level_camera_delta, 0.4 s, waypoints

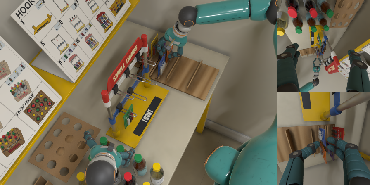R 52 1041 833, -32 95 7, -84 -31 45, 19, tips 0 -19 146, 12 17 146, -12 17 147. L -147 905 376, -6 76 64, -87 -35 34, 126, tips 0 75 145, 12 -74 147, -12 -74 147. Base. Camera 1208, -5 85 53, 100 6 0

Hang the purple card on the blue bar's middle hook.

R500506623496501490501t500501500i500501500m500501500 L500500500 B500500500
